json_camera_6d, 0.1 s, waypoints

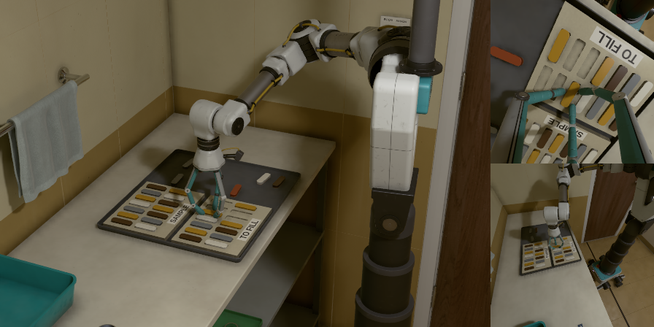R -96 132 2160, 1 88 48, -40 45 -80, 33, tips 0 -23 200, 19 11 199, -19 11 199. Base. Camera 1188, -1 -88 -48
{"arm": {"position": [-0.096, 0.132, 2.160], "rotation": [0.915, 0.188, -0.356, -0.403, 0.445, -0.800], "gripper": 0.033, "thumb": [0.000, -0.023, 0.200], "index": [0.019, 0.011, 0.199], "middle": [-0.019, 0.011, 0.199]}, "base": [0.000, 0.000, 0.000]}

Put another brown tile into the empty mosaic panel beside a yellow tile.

{"arm": {"position": [-0.095, 0.125, 2.156], "rotation": [0.914, 0.189, -0.360, -0.406, 0.445, -0.798], "gripper": 0.034, "thumb": [0.000, -0.024, 0.200], "index": [0.021, 0.012, 0.199], "middle": [-0.021, 0.012, 0.199]}, "base": [0.000, 0.000, 0.000]}
